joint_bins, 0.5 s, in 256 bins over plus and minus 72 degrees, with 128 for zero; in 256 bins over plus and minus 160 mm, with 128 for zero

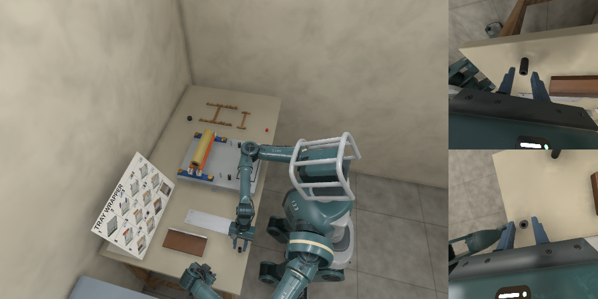R joints 90 -2 -95 100 -96 60 15, 318 189 48, 0 43 -90, 100 -2 0, 34. L joints 89 70 -94 94 -65 85 -91, 420 330 47, -17 -40 -90, 92 -38 0, 34. Torso joints 287. Base. Camera 210 626 1334, 20 -59 -78, -96 -26 -5

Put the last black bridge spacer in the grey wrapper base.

126 128 126 127 127 127 128 22 126 128 127 127 128 126 126 20 128 128 128 128
